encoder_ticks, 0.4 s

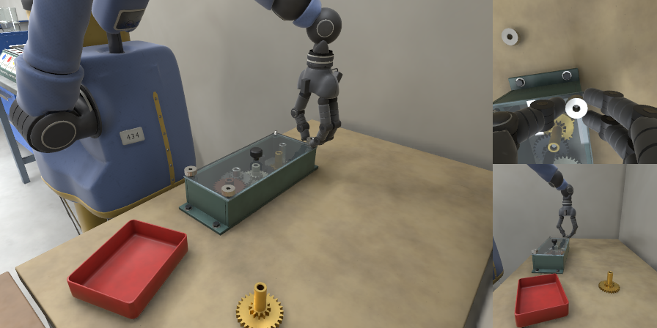R joints 161 -11 -137 104 -11 54 -133, 592 209 926, 1 -1 -100, 98 -21 1, 20, tips 0 -23 177, 15 19 178, -15 21 178. Torso joints 353. Base. Camera 1000 -501 1283, -58 65 -48, 74 67 0
3875,1923,491,3236,1928,2658,539,20,0,-23,177,15,19,178,-15,21,178,353,0,0,2048

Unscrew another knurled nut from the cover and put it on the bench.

3816,1969,577,3225,1752,2650,1007,30,0,-28,177,15,25,178,-15,25,178,354,0,0,2048
